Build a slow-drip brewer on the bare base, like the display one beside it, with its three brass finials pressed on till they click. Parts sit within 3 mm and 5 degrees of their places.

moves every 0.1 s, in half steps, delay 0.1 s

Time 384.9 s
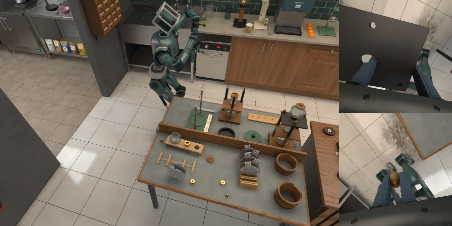C546 R536779674500600500437500422017e503743609 L552780773500600500484500401067e530740846

B555523414
B555524414
B555524414
B555523415
B555523415
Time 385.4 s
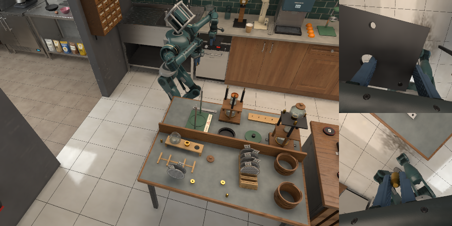C546 R545779660500600500415500447017e493743610 L591780749500600500453500412067e595740825

B554523416
B553522418
B551522420
B550522421
B549521423
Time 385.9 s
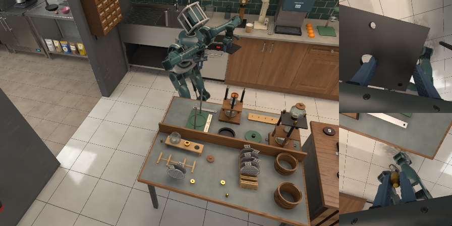C546 R549779645500600500403500475017e484743614 L621780715500600500428500430067e648740786

B548520426
B545520429
B543520432
B541519435
B539517439
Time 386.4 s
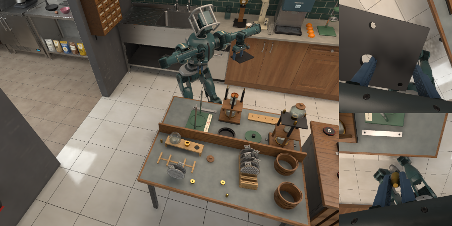C546 R548779632500600500400500502017e477743619 L636780680500600500412500453067e682740740

B536516443
B534515447
B531515451
B528514455
B525512459
